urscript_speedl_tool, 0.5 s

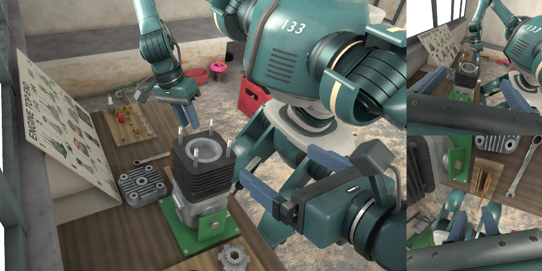R -4 475 633, 38 92 -7, -73 35 59, 30. L 130 292 301, -45 27 85, 88 -1 47, 110. Base. Camera 1366, 4 63 78, 100 -6 0

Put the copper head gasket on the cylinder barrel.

speedl(in_tool([-0.003, 0.006, 0.017, -0.39, 0.25, 0.53]), a=5) # right
rq_move(186) # right
speedl(in_tool([-0.001, -0.002, -0.005, -0.01, 0.03, 0.02]), a=5) # left
rq_move(1) # left
set_base([0.000, 0.000, 0.000])
